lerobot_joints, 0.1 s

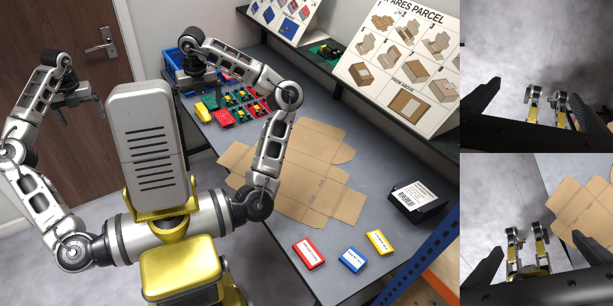R joints 137 35 -93 86 -51 115 -120, 369 -163 295, 0 0 -100, 0 -100 0, 110. L joints 120 27 -89 60 -73 115 -143, 507 201 239, 0 0 -100, 0 -100 0, 110. Torso joints 230. Base. Camera -403 -29 876, 67 -20 -71, -31 -95 -3
{"right_j1.pos": 136.8, "right_j2.pos": 34.8, "right_j3.pos": -92.5, "right_j4.pos": 86.1, "right_j5.pos": -50.9, "right_j6.pos": 115.2, "right_j7.pos": -120.5, "right_grip.pos": 100, "left_j1.pos": 119.6, "left_j2.pos": 26.9, "left_j3.pos": -89.3, "left_j4.pos": 59.5, "left_j5.pos": -73.2, "left_j6.pos": 115.2, "left_j7.pos": -143.4, "left_grip.pos": 100, "t1.pos": 230.0, "forward.pos": 0.0, "left.pos": 0.0, "turn_left.pos": 0.0}

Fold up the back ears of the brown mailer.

{"right_j1.pos": 136.9, "right_j2.pos": 34.8, "right_j3.pos": -92.5, "right_j4.pos": 86.2, "right_j5.pos": -50.8, "right_j6.pos": 115.2, "right_j7.pos": -120.4, "right_grip.pos": 100, "left_j1.pos": 119.7, "left_j2.pos": 27.0, "left_j3.pos": -89.3, "left_j4.pos": 59.7, "left_j5.pos": -73.2, "left_j6.pos": 115.2, "left_j7.pos": -143.3, "left_grip.pos": 100, "t1.pos": 230.0, "forward.pos": 51.5, "left.pos": 0.0, "turn_left.pos": 0.0}
